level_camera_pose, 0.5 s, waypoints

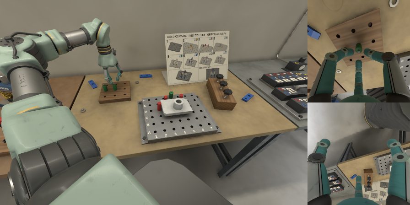R 390 185 98, 0 100 0, -75 0 66, 142, tips 0 -82 147, 71 41 147, -71 41 147. L -227 375 584, 0 100 0, 93 0 36, 29, tips 0 23 146, 19 -12 147, -19 -11 147. Base. Head 41 43. Camera 469, 0 68 73, 100 0 0
R598546275500600500425500566142t500500500i500500500m500500500 L443594396500600500593500536029t500500500i500500500m500500500 B500500500 E500500

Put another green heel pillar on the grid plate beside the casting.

L444603395500600500593500536029t500499500m501500500
